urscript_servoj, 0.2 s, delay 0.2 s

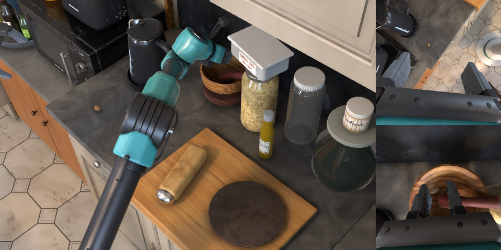R joints 0 48 70 -75 37 -113, 892 -362 164, 63 -36 -69, -40 -91 11, 31. L joints -33 4 99 -3 56 111, 488 92 418, 32 -48 -82, -91 8 -40, 94. Camera -277 -654 1210, 62 23 -75, 28 -96 -6
servoj([-0.0040, 0.8401, 1.2237, -1.3009, 0.6437, -1.9649]) # right
rq_move(171) # right
servoj([-0.5838, 0.0657, 1.7257, -0.0456, 0.9853, 1.9303]) # left
rq_move(0) # left

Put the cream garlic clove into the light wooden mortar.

servoj([-0.0617, 0.6679, 1.5062, -1.5586, 0.6610, -1.5773]) # right
rq_move(26) # right
